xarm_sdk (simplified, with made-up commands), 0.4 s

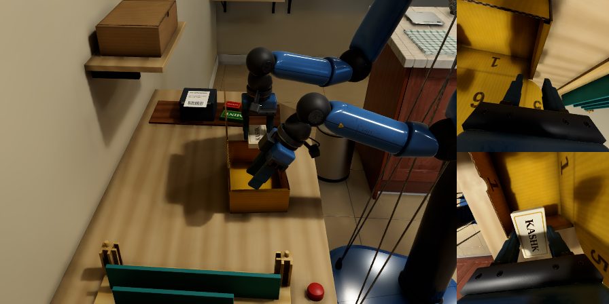R 536 -93 104, 0 -1 -100, 99 -15 0, 55. L 589 121 119, 56 -6 -83, 11 99 0, 40. Base. Camera 771 907 755, -12 -81 -57, -99 15 0
right.set_servo_cartesian([536.3, -93.1, 104.1, -179.9, 0.4, 81.3])
right.set_gripper_position(502)
left.set_servo_cartesian([589.1, 120.9, 118.6, 179.9, 33.9, 173.7])
left.set_gripper_position(366)
base.move(0.0, 0.0, 0.0)

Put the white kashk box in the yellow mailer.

right.set_servo_cartesian([560.1, -20.5, 105.4, -180.2, 0.3, 82.6])
right.set_gripper_position(489)
left.set_servo_cartesian([588.9, 120.8, 118.6, 179.9, 34.0, 173.6])
base.move(0.1, 0.0, 0.0)
